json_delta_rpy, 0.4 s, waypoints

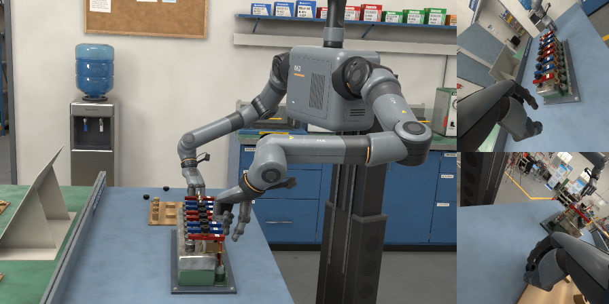R 312 -418 38, 0 -1 -100, 9 100 -1, 17, tips 17 29 124, 25 63 124, 6 63 125, -13 42 57. L 539 299 217, 17 4 -98, -25 97 0, 13, tips 16 -26 123, 25 -67 125, 6 -43 74, -13 -40 67. Base. Camera 1129 1417 719, -44 -87 -23, -89 45 5

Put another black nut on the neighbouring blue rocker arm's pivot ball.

{"right": {"position": {"x": 2.8, "y": 8.1, "z": 33.0}, "rotation": {"roll": 0.0, "pitch": 0.0, "yaw": 0.8}, "grip": 0.02, "thumb": {"thumb_x": 0.5, "thumb_y": 9.4, "thumb_z": -2.2}, "index": {"index_x": 0.0, "index_y": -3.3, "index_z": -0.8}, "middle": {"middle_x": 0.0, "middle_y": -6.0, "middle_z": -2.1}, "ring": {"ring_x": 0.1, "ring_y": 0.0, "ring_z": 0.0}}, "left": {"position": {"x": -0.3, "y": 0.0, "z": -0.2}, "thumb": {"thumb_x": 0.1, "thumb_y": 0.0, "thumb_z": 0.0}, "index": {"index_x": -0.1, "index_y": 0.3, "index_z": 0.0}, "middle": {"middle_x": 0.0, "middle_y": 0.0, "middle_z": 0.1}, "ring": {"ring_x": -0.1, "ring_y": -0.3, "ring_z": -0.3}}}
